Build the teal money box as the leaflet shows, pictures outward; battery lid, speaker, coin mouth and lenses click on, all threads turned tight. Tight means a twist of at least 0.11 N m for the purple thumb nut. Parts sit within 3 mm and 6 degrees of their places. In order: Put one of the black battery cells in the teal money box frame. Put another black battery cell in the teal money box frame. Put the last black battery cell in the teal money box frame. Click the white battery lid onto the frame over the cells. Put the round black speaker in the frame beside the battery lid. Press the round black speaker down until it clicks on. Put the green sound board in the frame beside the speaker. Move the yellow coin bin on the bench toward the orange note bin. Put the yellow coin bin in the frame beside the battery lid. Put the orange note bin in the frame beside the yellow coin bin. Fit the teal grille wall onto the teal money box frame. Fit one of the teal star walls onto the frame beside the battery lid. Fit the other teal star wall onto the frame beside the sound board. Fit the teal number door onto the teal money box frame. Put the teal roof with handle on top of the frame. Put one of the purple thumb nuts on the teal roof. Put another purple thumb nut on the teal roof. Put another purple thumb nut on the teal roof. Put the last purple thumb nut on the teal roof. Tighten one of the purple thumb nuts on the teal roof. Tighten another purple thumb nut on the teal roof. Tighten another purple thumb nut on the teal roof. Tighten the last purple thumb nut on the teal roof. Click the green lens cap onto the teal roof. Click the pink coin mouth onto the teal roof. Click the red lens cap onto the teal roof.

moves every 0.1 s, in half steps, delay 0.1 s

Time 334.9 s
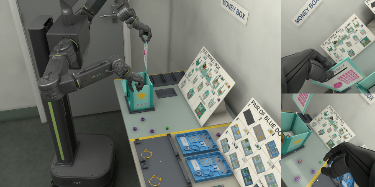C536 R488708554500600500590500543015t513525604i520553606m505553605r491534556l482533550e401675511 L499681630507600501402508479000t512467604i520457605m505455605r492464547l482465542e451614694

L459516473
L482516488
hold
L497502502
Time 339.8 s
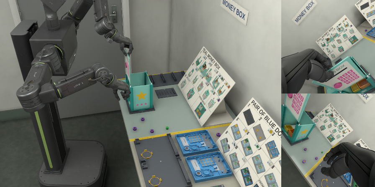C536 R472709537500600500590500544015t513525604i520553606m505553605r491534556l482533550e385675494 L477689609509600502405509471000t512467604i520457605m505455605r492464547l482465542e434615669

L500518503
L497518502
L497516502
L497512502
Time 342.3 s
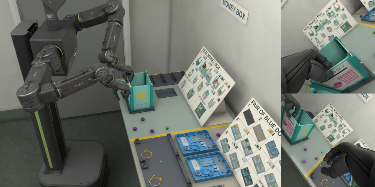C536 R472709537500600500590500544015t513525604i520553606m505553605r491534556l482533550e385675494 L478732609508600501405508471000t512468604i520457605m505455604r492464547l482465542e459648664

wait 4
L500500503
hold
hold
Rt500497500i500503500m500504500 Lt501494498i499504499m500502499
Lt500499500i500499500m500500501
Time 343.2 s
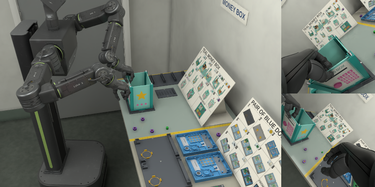C536 R472709537500600500590500544015t513525604i520553606m505553605r491534556l482533550e385675494 L478732609508600501405508471000t512468604i520457605m505455604r492464547l482465542e459648664

Rt500497500 Lt500501500m500499500
Lt500501500i500498500m500498500
Lt500502500i500497500m500497500
Lt500502500i500497500m500496500
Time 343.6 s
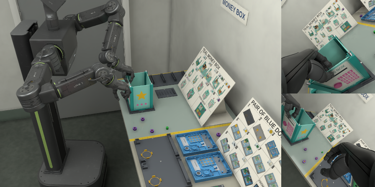C536 R472709537500600500590500544021t512522605i520556606m505556605r491534556l482533550e385675494 L478732609508600501405508471002t512470604i520456605m505454605r492464547l482465542e459648664

Lt501506500i500492500m500494500r500500502l500501503
Lm500495500r500501503
Lt501503500i500494500r500501506l501502505
Lr500501505l500501502
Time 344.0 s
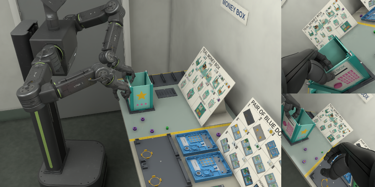C536 R472709537500600500590500544022t512522605i520556606m505557605r491534556l482533550e385675494 L478732609508600501405508471014t513475604i520449605m505448605r492465549l481466545e459648664

R501500516500498500500 L497492502t500499500
R511504541500492500500 L497482502l500500501
R520508571500488500500 L497474502r500500502
R530510599500482500500 L500472503
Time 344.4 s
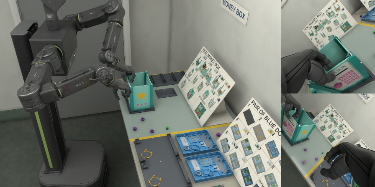C536 R473709540500600500589500546022t512522605i520556606m505557605r491534556l482533550e390674495 L478731609508600501405508471015t513475604i520447605m505447605r492466553l482467547e459647665

R534512615500482500500 L499466508500502500500l500500501e485464506
R537514626500480500500 L499454520500504500500l500500501e471438511
R534516630502482499500 L500448546500512500500l501501502e464424540
R531516632500484497500 L501452582500520503500e467432586
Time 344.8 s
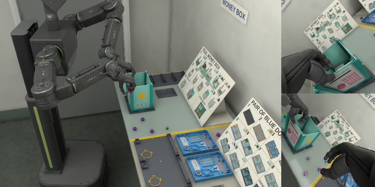C536 R480711559499600499584501555022t512522605i520556606m505557605r491534556l482533550e407673498 L478725611508600501404508472015t513475604i520447605m505447605r492466555l482467548e455639667

R528514634500486497500 L500462612500528503500l500500501e470450628
R527514637502490499500 L500468629500532503500e467466655
R525514637500492500500 L500470632501534504500e456480665
R521516634 L500472632501536504500e446504681
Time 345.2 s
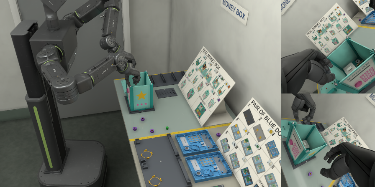C536 R485714581500600500579500561022t512522605i520556606m505557605r491534556l482533550e425672507 L479718628507600500401507488015t513475604i520447605m505447605r492466555l482467550e449631691

R515516633502500499500 L498472630501536504500e436540698
R509516635502506499500 L498472630501536504500e423578708
R505516636500510497500 L500472632501534502500e404606699
R500514636500516497500e584498610 L501474634501534502500e386624679
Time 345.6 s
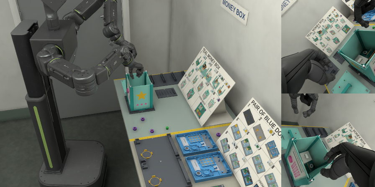C536 R488717603499600500580501561022t512522605i520556606m505557605r491534556l482533550e442672522 L479713650504600499400504509015t513475604i520447605m505447605r492466555l482467550e437641725

R492514635500522497500e578498619 L501474634501534502500e375630649
R484514634502530499500e571500629 L501472634502534503500e369618616
R480518631502534499500e561488636 L500472632502534503500
R477522631502538499500e549466651 L501472631504534502500
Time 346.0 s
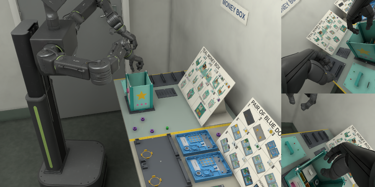C536 R487720626500600499587501549022t512522605i520556606m505557605r491534556l482533550e454671542 L480709672502600499404503528015t513475604i520447605m505447605r492466555l482467550e415661747

R477534624502536499500e536462653 L502474628504536502500
R477554614502536499500e523470655 L501476624504534502500
R482576596502530499500e513502635 L500490605503530500500
R486598574500524497500e508544609 L499510572503522500500
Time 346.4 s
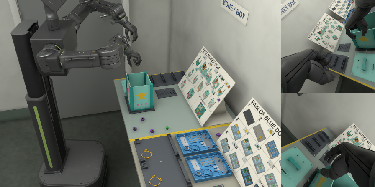C536 R484727647499600500595501530022t512522605i520556606m505557605r491534556l482533550e459666568 L480705694500600499411501546015t513475604i520447605m505447605r492466555l482467550e401673752

R490612548502516499500e505594570 L499522540e482520503
R493622525e499622537 L499520516
R494614509e493624515
R496594501e490600507
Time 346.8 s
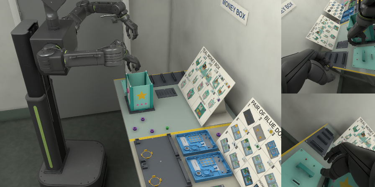C536 R483745655500600500598500522022t512522605i520556606m505557605r491534556l482533550e460682577 L480708702500600500415500552015t513475604i520447605m505447605r492466555l482467550e398676753

R496564498e491566501 L496498498500500500500
R496536498
hold
R498504497 L499498498
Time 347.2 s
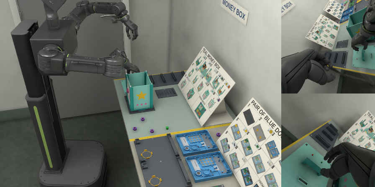C536 R482756656500600500598500522022t512522605i520556606m505557605r491534556l482533550e459691577 L480708702500600500415500552015t513475604i520447605m505447605r492466555l482467550e398676753

hold
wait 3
R498498497 L497498495
R498498494 L495496493
hold
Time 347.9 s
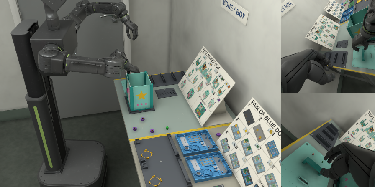C536 R482756655500600500598500522022t512522605i520556606m505557605r491534556l482533550e459691576 L480708701500600500415500552015t513475604i520447605m505447605r492466555l482467550e398676753

hold
L498498497
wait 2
R496512508e494524509
R495524518e488544518
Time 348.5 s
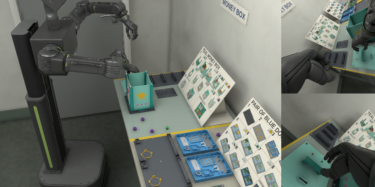C536 R482756655500600500598500522022t512522605i520556606m505557605r491534556l482533550e458691576 L480708701500600500415500552015t513475604i520447605m505447605r492466555l482467550e398676753

R492534520e484558519
R494534516499500498500e481560515
R496534508e482554510
R497530502e485544506
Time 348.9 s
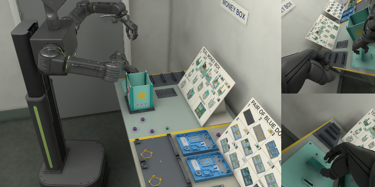C536 R482762658500600500598500522022t512522605i520556606m505557605r491534556l482533550e456701579 L480708701500600500415500552015t513475604i520447605m505447605r492466555l482467550e398676753

R497520500
hold
hold
R499500498
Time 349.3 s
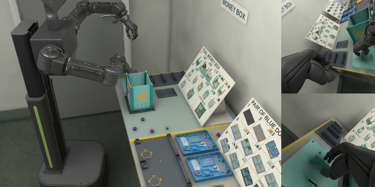C536 R482765659500600500598500522022t512522605i520556606m505557605r491534556l482533550e454704579 L480708701500600500415500552015t513475604i520447605m505447605r492466555l482467550e398676753

Rt500504500i500496500m500497500
Rt500506500i500494500m500495500
Ri500493500
Rt500505500i500493500m500495500
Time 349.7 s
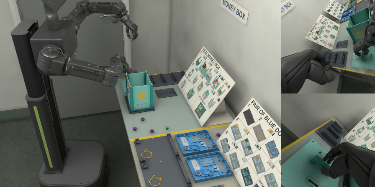C536 R482765659500600500598500522013t512526605i520551606m505553605r491534556l482533550e454704579 L480708701500600500415500552015t513475604i520447605m505447605r492466555l482467550e398676753

Rt500505500i500493500m500495500
Rt500500499i500498499m500495500
Rm500495500
Rt501507498i499495498m500499499
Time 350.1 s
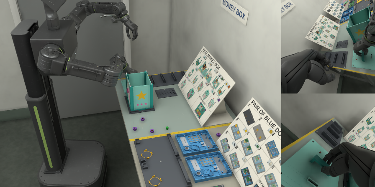C536 R482765659500600500598500521010t512526605i521548606m506548606r491534556l482533550e454704579 L480708701500600500415500552015t513475604i520447605m505447605r492466555l482467550e398676753

Rt501513497i499493498m500498498r500500498l501500498
Rt502517495i498492498m499497497
Rt501515496m499495498r500500497
Rm499495498l501500498
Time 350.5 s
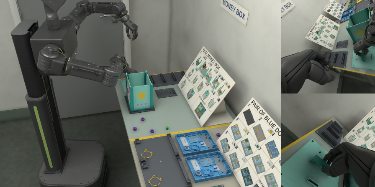C536 R482765659500600500598500521007t512528604i520548606m505549605r491534554l482533548e454704579 L480708701500600500415500552015t513475604i520447605m505447605r492466555l482467550e398676753

Ri498491497r500500498
Rr500500498l500500498
hold
Rr500500498l500500498
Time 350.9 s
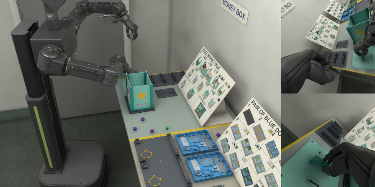C536 R482765659500600500598500522007t512528605i520548606m505549605r492534551l482533546e454704579 L480708701500600500415500552015t513475604i520447605m505447605r492466555l482467550e398676753

hold
R498488497r500500498l500501498
R496468498e498506494
R499440498r500501498l500501498e501498492
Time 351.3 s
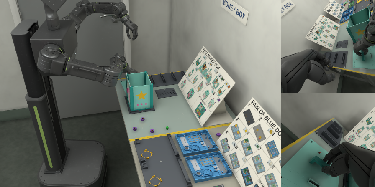C536 R482763658500600500598500521007t511528605i520547606m505549605r492534549l482534544e455704579 L480708701500600500415500552015t513475604i520447605m505447605r492466555l482467550e398676753

R499412498e514462495
R499388498e527412501
R497374500e531378503
R496368498t503514495m500494497r500501499l500501500e525366504
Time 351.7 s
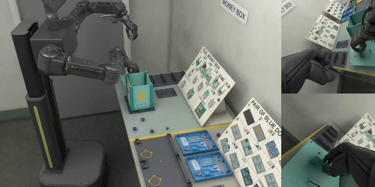C536 R482747658501600500598499521007t511528605i520547606m505549605r492535548l482534543e458693577 L480708701500600500415500552015t513475604i520447605m505447605r492466555l482467550e398676753

R496364498e517364503
R497364492e506364498
R500368483e495354489
R506386457e486356466
